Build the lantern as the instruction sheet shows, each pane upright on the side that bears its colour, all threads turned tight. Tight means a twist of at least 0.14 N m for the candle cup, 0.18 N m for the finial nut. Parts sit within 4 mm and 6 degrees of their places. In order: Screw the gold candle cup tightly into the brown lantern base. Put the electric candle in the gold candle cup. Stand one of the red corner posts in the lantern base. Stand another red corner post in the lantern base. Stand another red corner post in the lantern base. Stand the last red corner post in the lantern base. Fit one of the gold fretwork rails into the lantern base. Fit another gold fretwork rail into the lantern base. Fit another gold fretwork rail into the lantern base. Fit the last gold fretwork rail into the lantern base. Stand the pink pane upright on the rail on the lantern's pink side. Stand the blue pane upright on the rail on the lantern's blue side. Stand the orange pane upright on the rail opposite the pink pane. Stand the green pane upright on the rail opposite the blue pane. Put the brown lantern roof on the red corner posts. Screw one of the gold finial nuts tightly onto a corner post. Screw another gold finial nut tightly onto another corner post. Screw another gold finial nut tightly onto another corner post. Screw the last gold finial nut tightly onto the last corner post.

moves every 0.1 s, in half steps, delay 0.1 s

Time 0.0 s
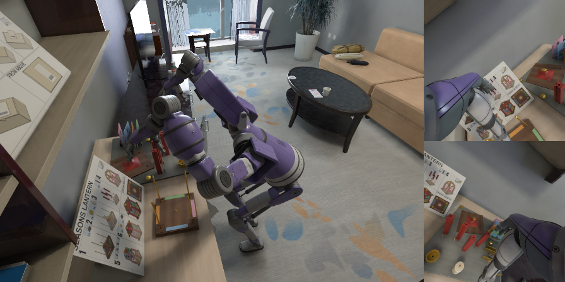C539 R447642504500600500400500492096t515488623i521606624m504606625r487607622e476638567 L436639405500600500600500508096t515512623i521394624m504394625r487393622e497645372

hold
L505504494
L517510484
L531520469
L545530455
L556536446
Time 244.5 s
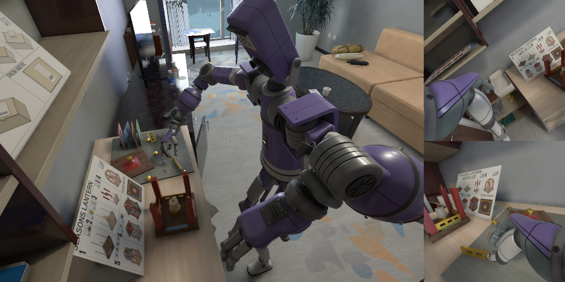C539 R440707476526580446414494450016t515532625i524562625m506562626r490540566e494622545 L517609303500600500597500522096t515512623i521394624m504394625r487393622e601601323

R515496474532500516500
R513496473532500516500
R512496472534502517500
R511496474534502517500e471458470
R513502478535500515500e483488480
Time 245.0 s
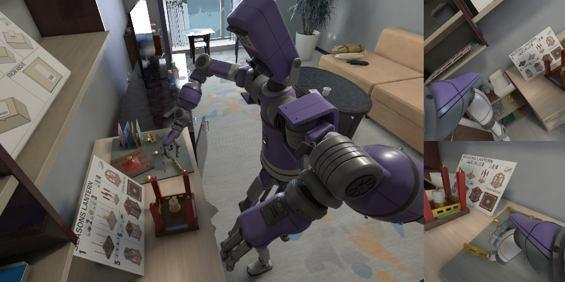C539 R442706470513595470414496449016t515532625i524562625m506562626r490540566e487609539 L517609303500600500597500522096t515512623i521394624m504394625r487393622e601601323

R522506479538498513500e485502481
R519502476536498513500e480504477
R512500481525500513500e485508481
R506500487516500508500e490508488
R501498494509500504500
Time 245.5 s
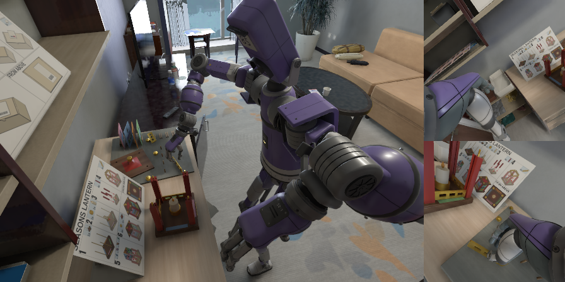C539 R446707466501600497414500448016t515532625i524562625m506562626r490540566e484610534 L517609302500600500597500522096t515512623i521394624m504394625r487393622e601601323

hold
hold
Rt500501500i500499500m500499500
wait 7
R500508500
R500518500e503522504
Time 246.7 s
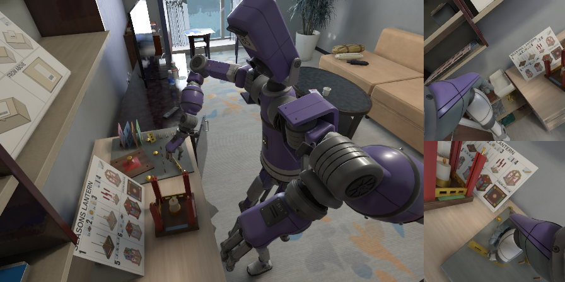C539 R446707466500600500414500448014t515532625i524561625m506561626r490540566e483611534 L517609303500600500597500522096t515512623i521394624m504394625r487393622e601601323

R501526498e504534504
R500528500e506538505
R500524500501500503500e504530504
R501520503e505522503
Re504512502
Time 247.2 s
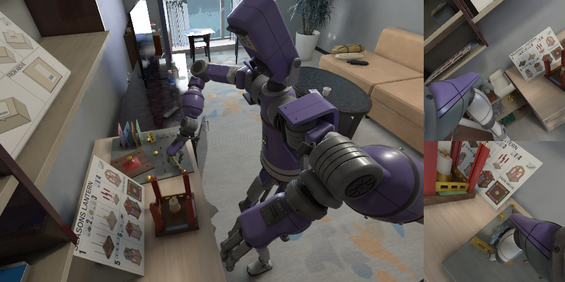C539 R446713465500600500414500448014t515532625i524561625m506561626r490540566e484619535 L517609303500600500597500522096t515512623i521394624m504394625r487393622e601601323

R498502499
hold
hold
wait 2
Rt500505500i499498500m499497500
hold
